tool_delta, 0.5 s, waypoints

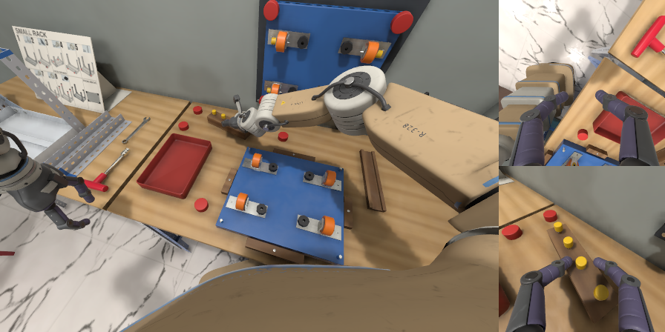R -64 491 583, -35 58 74, 91 1 43, 32, tips 0 -23 146, 0 26 147. L -390 412 166, 0 100 0, -30 0 96, 42, tips 0 30 146, 0 -29 147. Base. Camera 552, 0 81 58, 100 0 0

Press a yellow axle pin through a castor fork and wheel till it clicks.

R502499498499501499496t500500500i500497500 L500500500500500499501i500499500 B500500500
